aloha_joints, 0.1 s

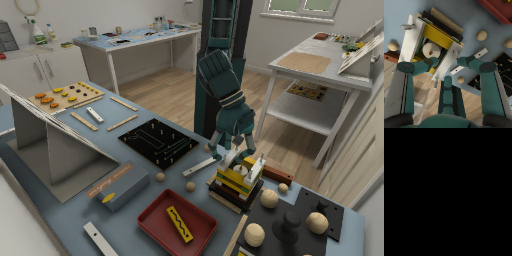R joints -5 12 100 35 -90 124, 467 94 116, 0 0 -100, -40 -92 0, 45, tips 0 -31 152, 26 15 152, -27 15 152. Torso joints 798. Base. Camera 900 75 501, -80 -16 -58, -23 97 3
[-0.081, 0.201, 1.740, 0.604, -1.563, 2.173, 0.30, 0.000, -0.031, 0.152, 0.026, 0.015, 0.152, -0.027, 0.015, 0.152, 0.798, 0.000, 0.000, 0.000]

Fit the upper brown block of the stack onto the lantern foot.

[-0.081, 0.227, 1.825, 0.606, -1.655, 2.236, 0.30, 0.000, -0.032, 0.153, 0.026, 0.016, 0.152, -0.027, 0.015, 0.153, 0.798, 0.000, 0.000, 0.000]
